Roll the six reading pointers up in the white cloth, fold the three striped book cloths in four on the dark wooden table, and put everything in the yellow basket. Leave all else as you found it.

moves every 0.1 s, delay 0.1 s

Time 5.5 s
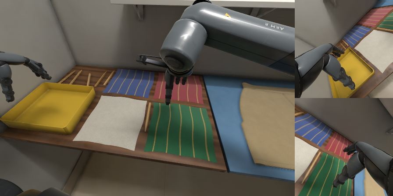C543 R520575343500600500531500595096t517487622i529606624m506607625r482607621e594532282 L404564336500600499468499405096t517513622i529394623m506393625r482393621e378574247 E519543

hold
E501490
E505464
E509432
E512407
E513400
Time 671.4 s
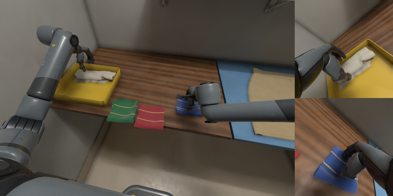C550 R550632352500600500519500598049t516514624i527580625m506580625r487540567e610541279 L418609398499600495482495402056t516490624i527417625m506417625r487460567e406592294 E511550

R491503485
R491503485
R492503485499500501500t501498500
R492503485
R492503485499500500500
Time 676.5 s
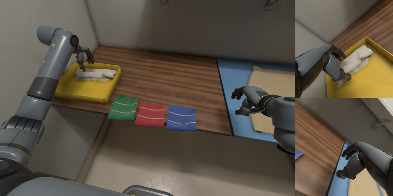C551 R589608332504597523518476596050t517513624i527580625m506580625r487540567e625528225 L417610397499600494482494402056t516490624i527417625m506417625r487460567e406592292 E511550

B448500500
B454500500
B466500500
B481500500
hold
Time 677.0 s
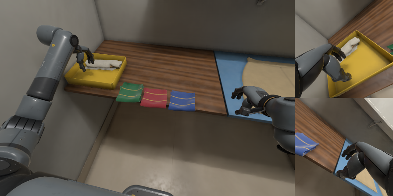C550 R590607333504597524518475595050t517513624i527580625m506580625r487540567e625529228 L418608398499600495482495402056t516490624i527417625m506417625r487460567e406592295 E511550

hold
hold
hold
hold
L505498494503500499500t501501500i500498500m500498500
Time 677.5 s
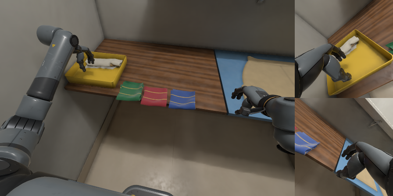C550 R589607333504597524518476595050t517513624i527580625m506580625r487540567e625528226 L418609398499600495482494402056t516490624i527417625m506417625r487460567e406592294 E511550

L512499491505500499500t501503500i500497500m500497500
L515500488507500499500
L517500486508500499500t500503500i500498500m500498500
L519500482508500498500i500498500m500498500
L521499481509500498500t500502500i500498500m500498500
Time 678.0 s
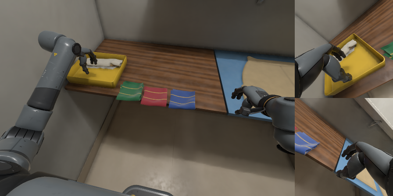C550 R590607333504597524518476595050t517513624i527580625m506580625r487540567e625529227 L424609394501600505482505402061t517492624i527414625m506414625r487460567e406598287 E511550

L525500479511500498500m500498500
L527502477512500497500t500502500i500498500m500498500
L528502475512500497500
L527502477512500497500
L518502485507500498500e492502479
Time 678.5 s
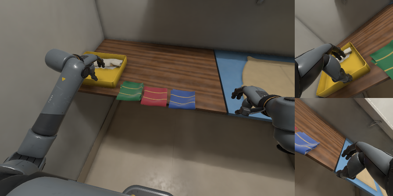C550 R589607333504597524518476595050t517513624i527580625m506580625r487540567e625529227 L438609383505597526482526405066t517495624i527412625m506412625r487460567e408609271 E511550

L507501495e471483493
Le464472500
L500501501e466470501
L501500500e469468502
L502500499e472467503
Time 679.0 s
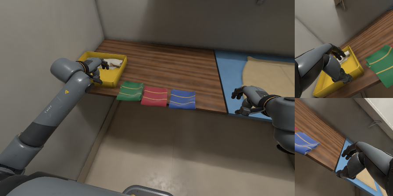C550 R590607333504597524518476595050t517513624i527580625m506580625r487540567e625529227 L443609379506595532483532407067t517495624i527411625m506411625r487460567e397602266 E511550

Le474465503
L501500500e477464504
Le481464505
L501500500500501500500e484463506
Le486463506
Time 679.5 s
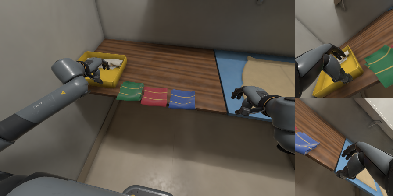C550 R590607333504597524518476595050t517513624i527580625m506580625r487540567e625529227 L443609379506595532483532407067t517495624i527411625m506411625r487460567e383583268 E511550

L501500499t500502500i500499500m500499500e489464506
L509502493504500499500e495487498
L519503483510500497500
L525506476513500497500
L527507474515499497500
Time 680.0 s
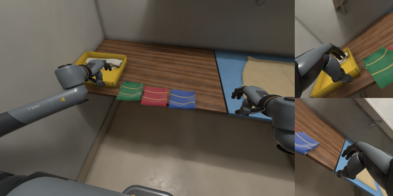C550 R590607333504597524518476595050t517513624i527580625m506580625r487540567e625529226 L447610376507592538483539410069t517496624i527411625m506411625r487460567e379574267 E511550

L527511475516499496500
L527515475517499496500e531554459
L524517477516499497500
L519517482515499497500
L515519487514499498500e544536459
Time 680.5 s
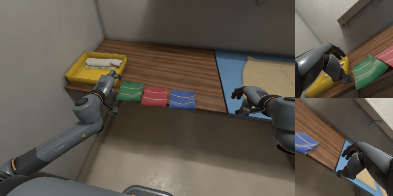C550 R589607333504597524518476595050t517513624i527580625m506580625r487540567e625529227 L462616363512577563486564425070t517497624i527411625m506410625r487460567e393601248 E511550

L511520492512500498500
L508521495510500498500e540520471
L507522496508500498500e522509484
L506522496506500499500e498499501
L504519497506500499500e483493512
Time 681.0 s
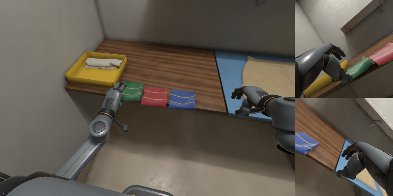C550 R589607333504597524518476595050t517513624i527580625m506580625r487540567e625529227 L469626359515561578489579440070t517497624i527411625m506410625r487460567e413614232 E511550

L502515500506500498500e483494516
L501512503505500498500e489496515
L501507503503501499500e494498511
hold
hold
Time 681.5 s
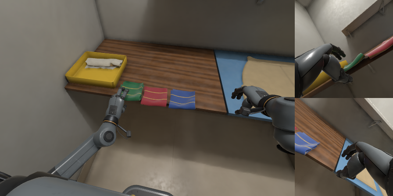C550 R590607333504597524518476595050t517513624i527580625m506580625r487540567e625529227 L471633359516553583490585448070t517497624i527411625m506410625r487460567e406612238 E511550

hold
L503500507
L506501514
L507501515
L506501511
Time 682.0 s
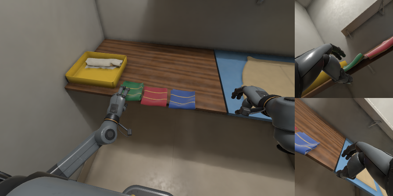C550 R590607333504597524518476595050t517513624i527580625m506580625r487540567e625529227 L472634362516553583490585448070t517497624i527411625m506410625r487460567e408613241 E511550

L503500507
L502499505t500498500i500501500m500502500
L500499502i500500499
L500499499t500492500i500503500m500504500r500499498
L500498498t500497500i500503500m500504500r500499500
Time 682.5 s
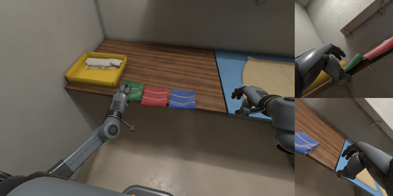C550 R590607333504597524518476595050t517513624i527580625m506580625r487540567e625529227 L474634366516553583490585448068t517496624i527411625m506412625r487460567e410614245 E511550

L500498498t500496500i499506500m500505500
Lt500497500m500504500r500500501
L499499499i500505500m500505500
L499499498t500497500i500504500m500504500
L500499498t500497500i500505500m500505500
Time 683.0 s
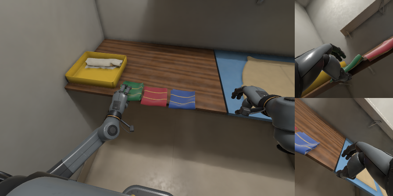C550 R589607333504597524518476595050t517513624i527580625m506580625r487540567e625529227 L474633365516553583490585448055t517489624i527417625m506418625r487459567e410614244 E511550

L500499498t500496500i500505500m500504500
Lt500496500i500505500m500505500
L499500498t500496500i500504500m500504500
Lt500496500i500505500m500505500
L500499498t500496500i500504500
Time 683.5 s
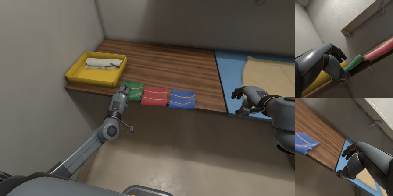C550 R589607333504597524518476595050t517513624i527580625m506580625r487540567e625529227 L473633364516553583490585448043t517485624i526424625m506425625r487459567e409614243 E511550

Lt500496500i500505500m500505500
L500500498t500495500i500504500
Lt500495500i500505500m500505500
L499500498t500495500i500504500m500504500
Lt500495500i500505500m500505500
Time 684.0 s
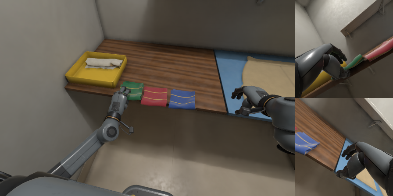C550 R589607333504597524518476595050t517513624i527580625m506580625r487540567e625529227 L473632363516553583490585448030t517478624i526431625m506431625r487459567e409614242 E511550

L500500498t500495500i500504500m500504500
Lt500495500i500505500m500505500
L500500498t500495500i500504500
L499501498t500494500i500505500m500505500
Lt500494500i500504500
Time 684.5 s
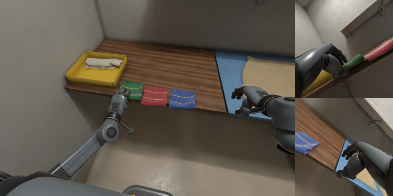C550 R589607333504597524518476595050t517513624i527580625m506580625r487540567e625529227 L473632362516553583490585448017t517471624i525438625m506438625r487459567e409614241 E511550

L499501499t500494500i499505500m500506500
L500500498t500494500i499506500m500506500
L500500498t500494500i499506500m500506500
Lt500494500i499506500m500506500
Lt500493499i499507499m500506499
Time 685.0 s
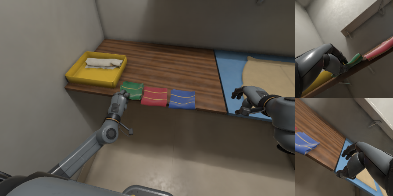C550 R589607333504597524518476595050t517513624i527580625m506580625r487540567e625529227 L473633361516553583490585448002t517464624i524445625m506446625r487459567e408613241 E511550

Li499507498m500507499
Lt500487496i499509497m500507497r500500499
Lt501479493i499512496m500510495r500500497
Lt502473490i499515495m500513493
Lm500512493r500500497
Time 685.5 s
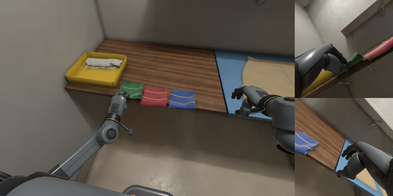C550 R589607333504597524518476595050t517513624i527580625m506580625r487540567e625529227 L473633361516553583490585448000t517464625i524447626m506448626r487459566e408613241 E511550

Lr500500497
Lm500513493
Lr500500497
L500499500r500500497
L500497501499499501500
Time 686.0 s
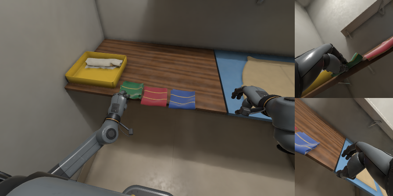C550 R589607333504597524518476595050t517513624i527580625m506580625r487540567e625529227 L473633361516553583490585448000t517464625i524448625m506448626r487459561e408613241 E511550

L500495501498499501500r500499497
L500494502497500501500
L500493502496500501500
L500492503495500500500r500499499e521509488
L500492503495500501500e528510486
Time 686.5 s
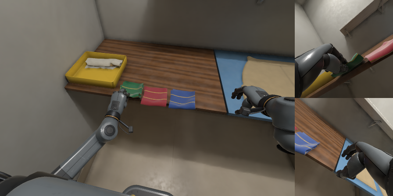C550 R590607333504597524518476595050t517513624i527580625m506580625r487540567e625529227 L473630362515557581489582444000t517464625i524448625m506448626r487458557e412615238 E511550

L499488503495499501500e530510488
L499487504495499501500e528508492
L500487505495500501500e508504504
L502486506494500502500e481497519
L502486506492500502500e467492530
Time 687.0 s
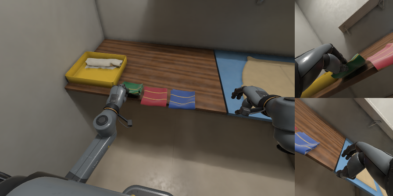C550 R589607333504597524518476595050t517513624i527580625m506580625r487540567e625529227 L473624364514565575489576436000t517464625i524448625m506448626r486457557e424619235 E511550

L502485507491500502500e468489533
L502484507491500502500e474488533
L502483508491500501500e480488533
L502482509491500501500e484489533
L501482509491500502500e488489533
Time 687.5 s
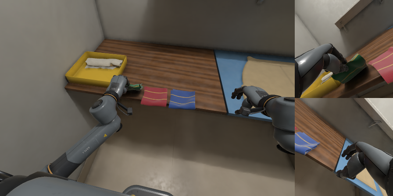C550 R589607333504597524518476595050t517513624i527580625m506580625r487540567e625529227 L474617368511576564486565425000t517464625i524448625m506448626r486457557e409614251 E511550

L500482509491501502500
L500483509491501502500
L500482510491500502500
L500483510491500502500
L499483510492500501500
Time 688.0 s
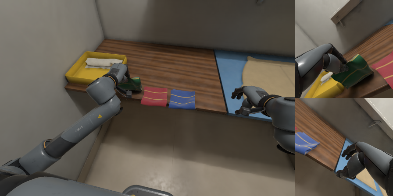C550 R590607333504597524518476595050t517513624i527580625m506580625r487540567e625529227 L473607373509586550484551416000t517464625i524448625m506448626r486457557e404608268 E511550

L497483510494500501500
L494483511495500501500
L491483511496500501500
L487483512496500501500
L484483513496500501500
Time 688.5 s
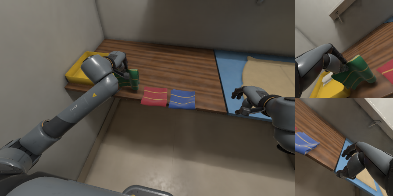C550 R589607333504597524518476595050t517513624i527580625m506580625r487540567e625529227 L471598379507591540484541410000t517464625i524448625m506448627r486457557e404602280 E511550

L482483514496500501500
L481483514496500501500
L480484514496500501500
L478487514496500501500
L478490514497500501500
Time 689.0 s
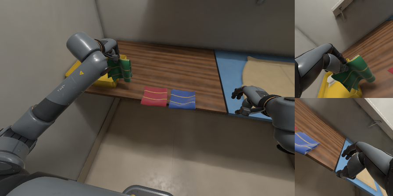C550 R589607333504597524518476595050t517513624i527580625m506580625r487540567e625529227 L461590386505594533483533407000t517464625i524448625m506448627r486457557e401594287 E511550

L479493514497500501500
L479496514497500500500
L479498514498500500500
L479499513498500501500
L478499513
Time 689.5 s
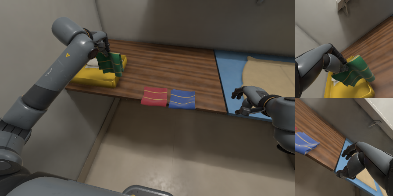C550 R589607333504597524518476595050t517513624i527580625m506580625r487540567e625529227 L449586394505596527483528405000t517464625i524448625m506448627r486457557e399589290 E511550

L478499514499500500500
L477500514499500500500
L476500514499500500500
L477500514499500500500
L477499514499500501500
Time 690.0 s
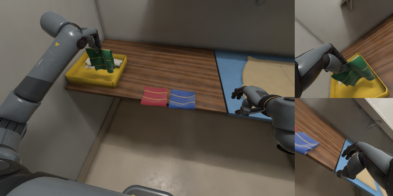C550 R589607333504597524518476595050t517513624i527580625m506580625r487540567e625529227 L436586401504597524482525405000t517464625i524448625m506448627r486457557e397585292 E511550

L477499513498500501500
L477500512
L477500512499500500500
L478501511
L481501510499499501500
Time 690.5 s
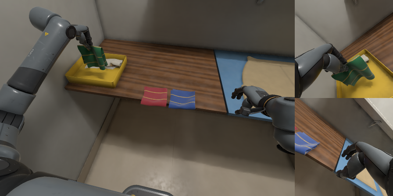C550 R589607333504597524518476595050t517513624i527580625m506580625r487540567e625529227 L423586408504598521482522404000t517464625i524448625m506448627r486457557e397581295 E511550

L483504509499499501500
L485506508499500500500t503473490
L486508506499500500500
L487509505
L489509505
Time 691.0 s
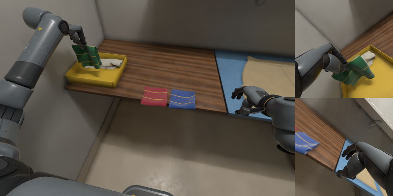C550 R589607333504597524518476595050t517513624i527580625m506580625r487540567e625529227 L414589412503598519482519403000t517464625i524448625m506448627r486457557e398579297 E511550

L491508505499500500500
L492507504
L493505503
L495504501500500501500
L496503501
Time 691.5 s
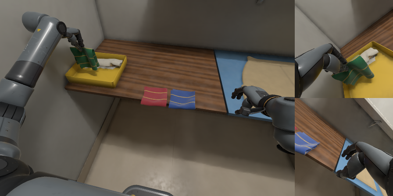C550 R589607333504597524518476595050t517513624i527580625m506580625r487540567e625529227 L409593414503598518482518403000t517464625i524448625m506448627r486457557e398578298 E511550

L498502501
hold
L500500500
hold
hold
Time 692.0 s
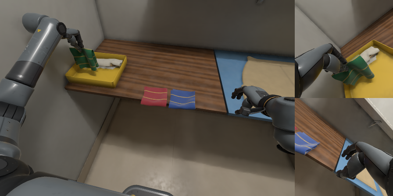C550 R589607333504597524518476595050t517513624i527580625m506580625r487540567e625529227 L408594415503598518482518403000t517464625i524448625m506448627r486457557e398578298 E511550

hold
hold
hold
hold
hold
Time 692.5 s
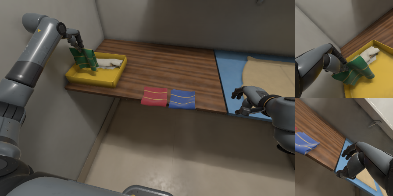C550 R589607333504597524518476595050t517513624i527580625m506580625r487540567e625529227 L408594415503598518482518403000t517464625i524448625m506448627r486457557e398578298 E511550

hold
hold
hold
hold
L500500501
L500500502
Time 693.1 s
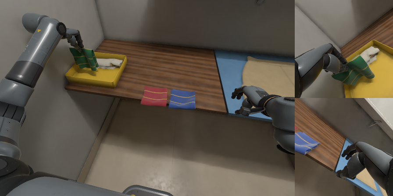C550 R590607333504597524518476595050t517513624i527580625m506580625r487540567e625529227 L408594415503598518482518403000t517464625i524448625m506448627r486457557e398578298 E511550

L501501503501500499500
L501501504502500499500
L501502506502500499500
L501503507502500500500
L502503508503500500500
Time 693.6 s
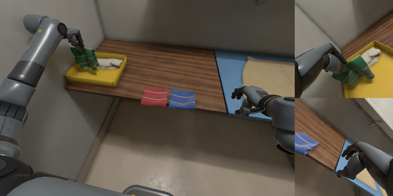C550 R590607333504597524518476595050t517513624i527580625m506580625r487540567e625529227 L408595417504598520482520404000t517464625i524448625m506448627r486457557e400579299 E511550

L501504508504500499500
L501505509504500499500
L501505509504500499500
L501506508504500499500
L501507507504500499500
